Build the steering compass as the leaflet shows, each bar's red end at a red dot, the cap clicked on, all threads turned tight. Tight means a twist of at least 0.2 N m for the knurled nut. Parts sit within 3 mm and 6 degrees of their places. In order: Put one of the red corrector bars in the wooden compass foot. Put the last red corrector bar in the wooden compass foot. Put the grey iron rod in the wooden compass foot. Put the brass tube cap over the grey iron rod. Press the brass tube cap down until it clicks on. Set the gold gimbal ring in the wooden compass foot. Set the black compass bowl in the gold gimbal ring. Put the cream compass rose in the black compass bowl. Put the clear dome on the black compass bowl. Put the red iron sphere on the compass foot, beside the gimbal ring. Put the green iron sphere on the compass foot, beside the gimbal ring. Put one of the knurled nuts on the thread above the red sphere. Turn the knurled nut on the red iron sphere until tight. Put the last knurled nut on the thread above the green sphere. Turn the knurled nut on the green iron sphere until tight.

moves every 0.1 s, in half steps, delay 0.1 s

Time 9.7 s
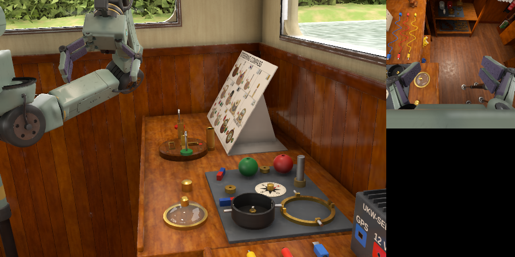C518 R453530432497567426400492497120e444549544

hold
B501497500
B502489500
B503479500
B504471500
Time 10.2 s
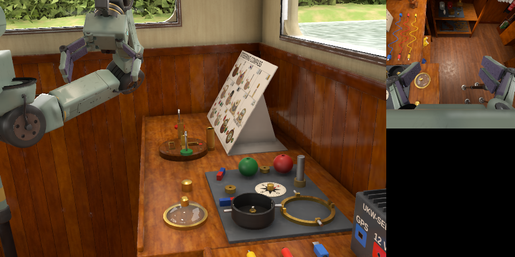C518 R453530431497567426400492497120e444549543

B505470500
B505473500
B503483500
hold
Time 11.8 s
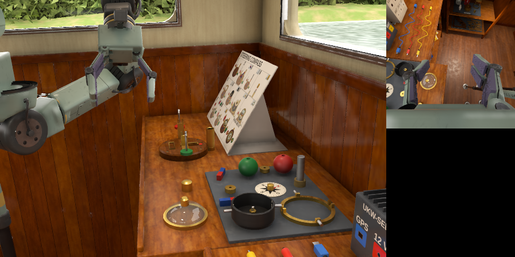C518 R467538421512572432404492475086e445546534

R559554519516454499460
R558554521516454499460
R558556521516456501465
R560554521514454503500
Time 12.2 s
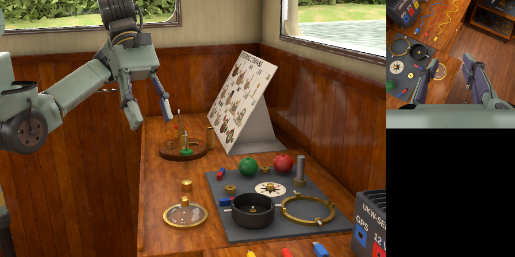C518 R479549425531579448417497445050e437538537

R558556521514454505500e506466480
R556554521513456509500e526484474
R557554519511456511500e541500469
R555552519511456515500e545506468
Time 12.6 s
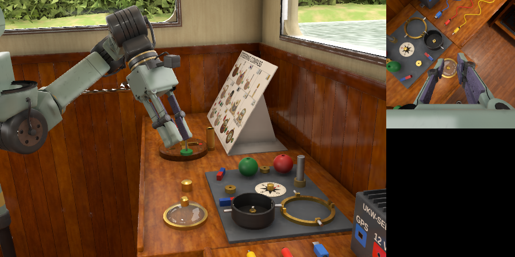C518 R491561430540585467438499421028e437531534

R553552519509456517500e551516466
R553552519506456519500e551522466
R553554519506458521500e545514466
R553552519506458523500
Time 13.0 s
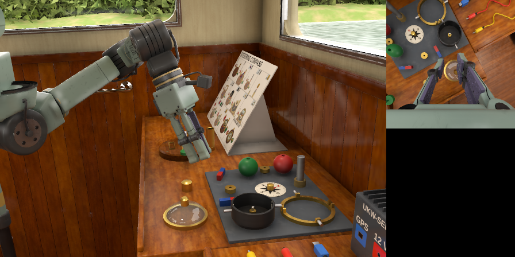C518 R502572434536592484466497406029e447534527

R551550518506458521500
R551550518506458521500
R549550516504460518500
R543546514505464516500
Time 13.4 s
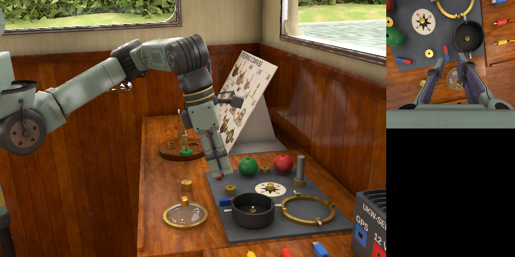C518 R513582438524597497495498400028e455534520

R533540511505472514500
R520530506501484508500
R508522503500494502500
hold
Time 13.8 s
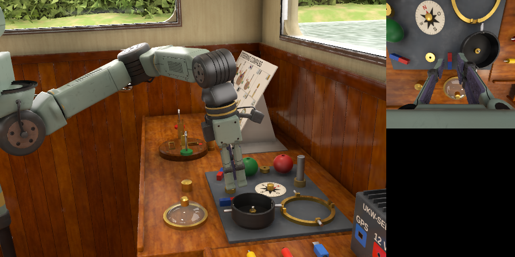C518 R519590440516599502512500401029e460536514

hold
R500500500
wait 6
R499500506
R498502518
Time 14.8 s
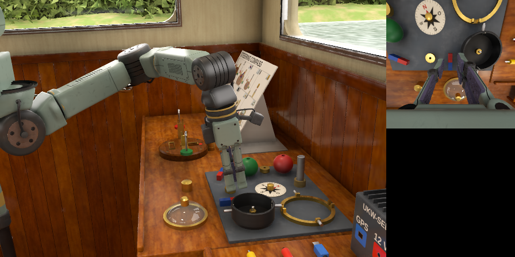C518 R519591440516599502512500401029e460536515

R494504542
R491506563
R489508583500498500500
R488510597
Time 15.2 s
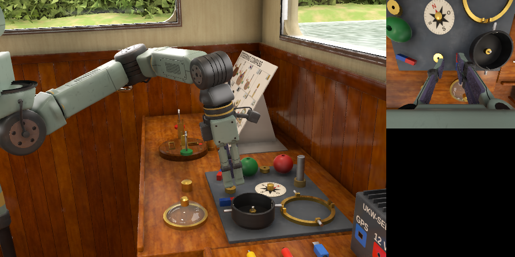C518 R518591446516599502512500401029e456537520

R487510603
R485512603e439520561
R486522589e448524550
R490534571e461526537
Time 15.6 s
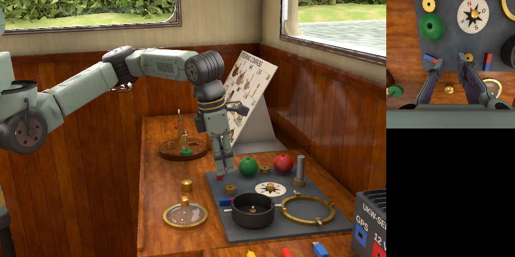C518 R514594468517599502513499401029e443540533

R494538542
R499536516
R500526504
R502530502
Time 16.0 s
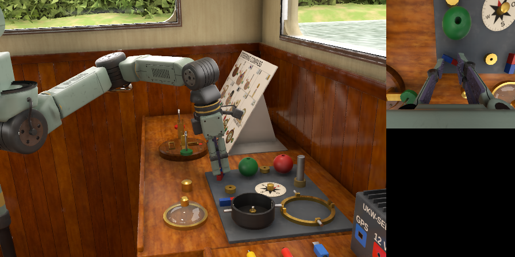C518 R513599477517599501512499401029e437544539

R502530502
hold
hold
hold
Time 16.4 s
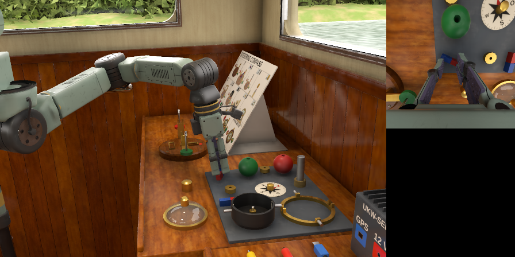C518 R512599477517599499512497401029e437545539

R503520506
R503510506
R504486504506496501500
R504462502506492501500
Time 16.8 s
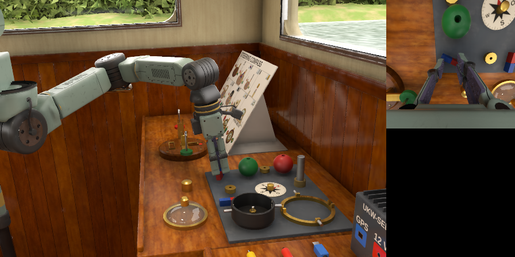C518 R512599477516599500512498401029e437545539

R502456498502480500500
R500470498500468502500
R502490498500462502500
R502496498500460502500
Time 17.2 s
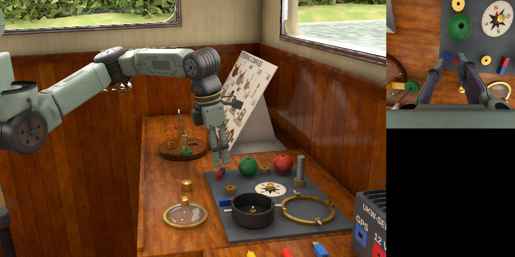C518 R513592478515599503525499403029e438540537

R500500498498462502500
R500500498498462504500
R500502498498460504500
R500500498498460502500
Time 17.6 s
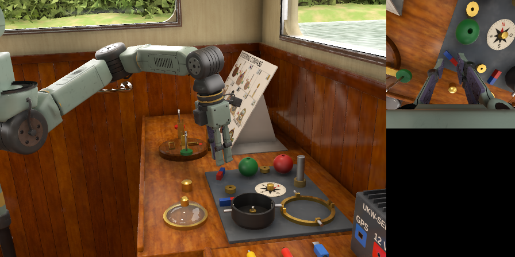C518 R513592477512599506551499414028e439537535

R500500498498462502500
R500500498498462504500
R500502498498462504500
R500502498498460502500
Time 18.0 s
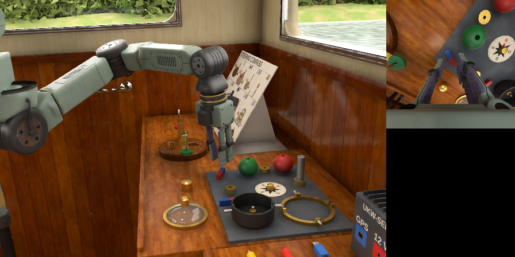C518 R513592477508599507573499432028e441534533

R500500498498460502500
R500500498498462502500e509498493
R500500498500466502500
R500502498498472502500
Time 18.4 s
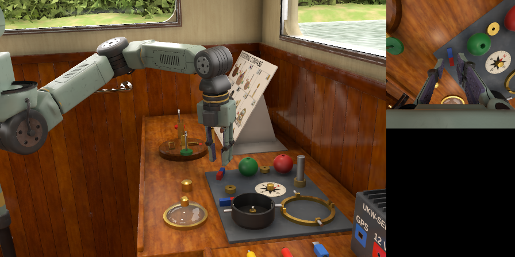C518 R513592476504600507589499455028e442533531

R500500500498480502500
R500500500500488502500
hold
R500500500500500500500
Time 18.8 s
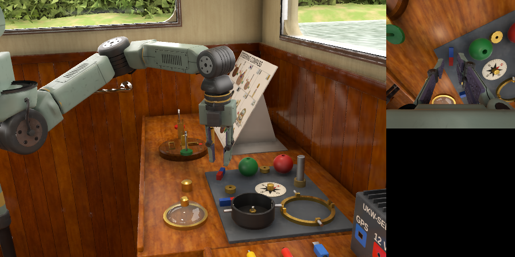C518 R513592476502600506595500469028e443532530

hold
hold
R502506500
R502512502500502500500
